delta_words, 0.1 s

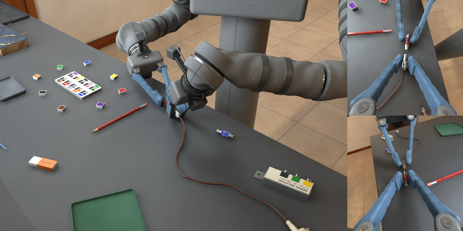R -29 568 823, 43 32 -85, -89 0 -45, 12. L 2 565 764, -26 82 51, 89 0 45, 11. Camera 587, -1 61 80, 100 1 0

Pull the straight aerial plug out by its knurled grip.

R left 1 down 2 away 1 tipaway 0 close 12 L right 2 up 3 near 4 tipaway 0 close 11
